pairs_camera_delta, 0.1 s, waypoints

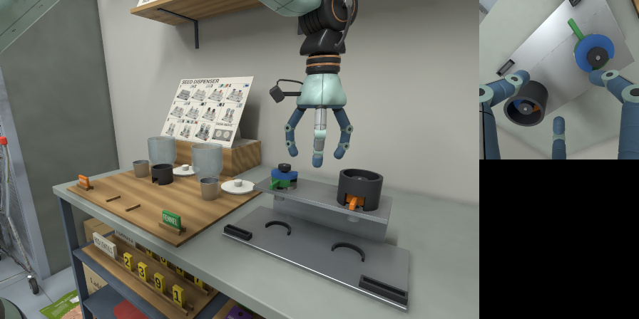R 152 -12 480, 1 97 25, 26 -24 94, 84, tips 0 -50 147, 43 25 147, -43 25 147. Base. Camera 311, 0 -96 -26

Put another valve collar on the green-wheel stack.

position x=-29 y=+0 z=+19 rotation rx=+0.5 ry=-2.7 rz=-0.4 grip=+1 thumb thumb_x=+0 thumb_y=+0 thumb_z=+0 index index_x=+0 index_y=+0 index_z=+0 middle middle_x=+0 middle_y=+0 middle_z=+0 | base forward=+0 left=+0 turn_left=+0.0
